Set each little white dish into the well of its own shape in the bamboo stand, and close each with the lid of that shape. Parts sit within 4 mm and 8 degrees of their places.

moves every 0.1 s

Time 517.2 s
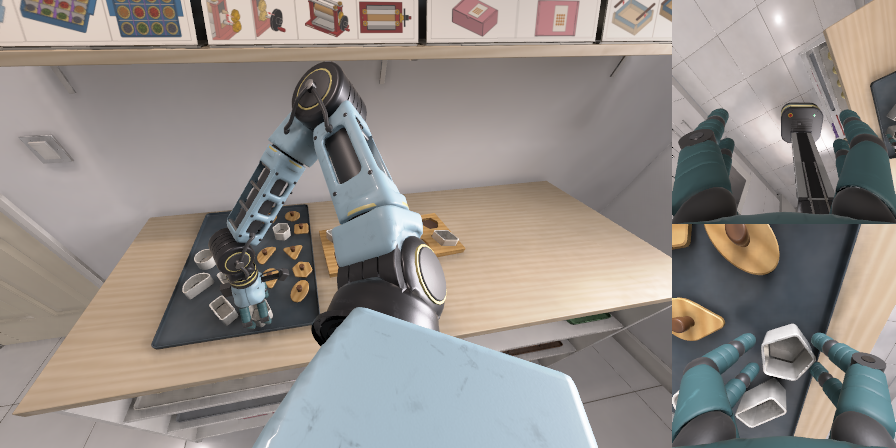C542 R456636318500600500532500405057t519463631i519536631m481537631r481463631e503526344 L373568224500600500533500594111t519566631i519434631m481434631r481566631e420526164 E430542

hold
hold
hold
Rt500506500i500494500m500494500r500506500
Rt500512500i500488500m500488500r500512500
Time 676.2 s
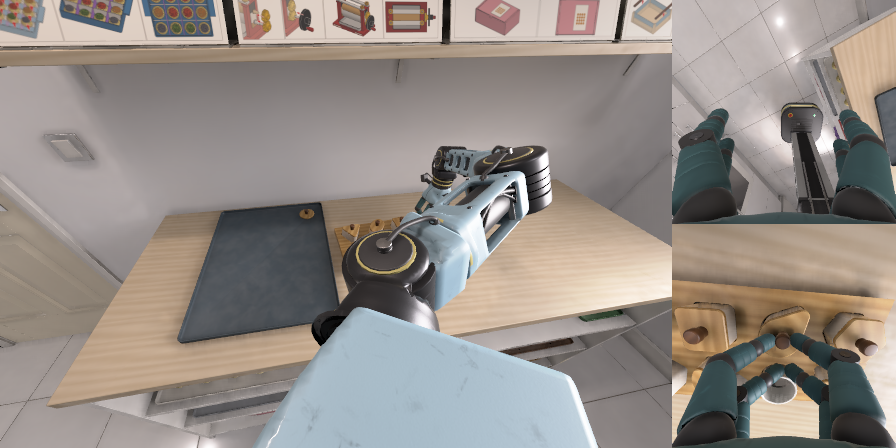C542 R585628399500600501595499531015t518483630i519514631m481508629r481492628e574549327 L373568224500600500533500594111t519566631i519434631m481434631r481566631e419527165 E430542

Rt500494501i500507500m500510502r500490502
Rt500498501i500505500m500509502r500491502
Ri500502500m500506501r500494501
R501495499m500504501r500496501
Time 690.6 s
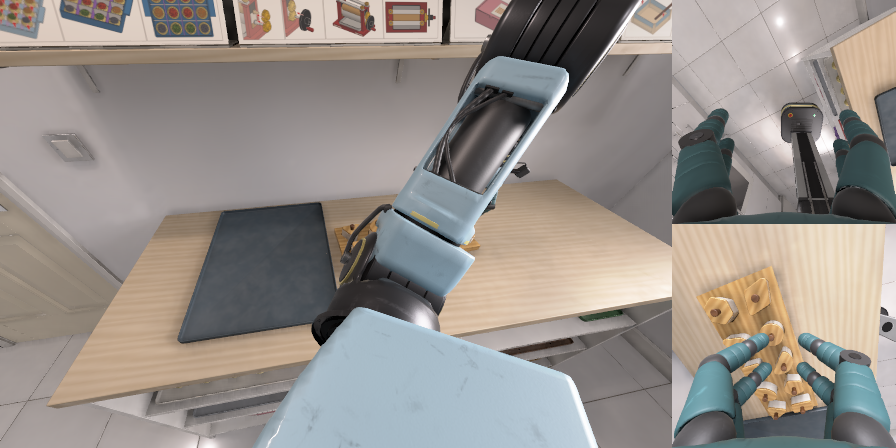C542 R596596373500600500490500400030t519477631i519523631m481522631r481478631e555507318 L373568224500600500533500594111t519566631i519434631m481434631r481566631e419527165 E430542

hold
hold
hold
hold
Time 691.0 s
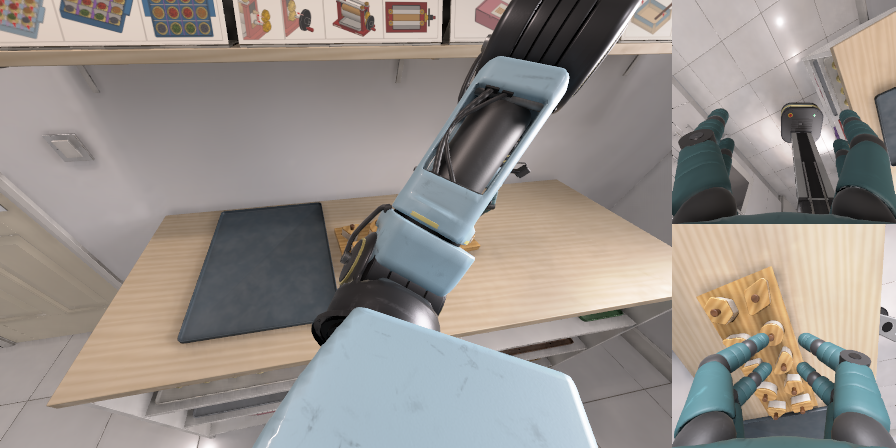C542 R596596373500600500490500400030t519477631i519523631m481522631r481478631e555507318 L373568224500600500533500594111t519566631i519434631m481434631r481566631e419527165 E430542

done
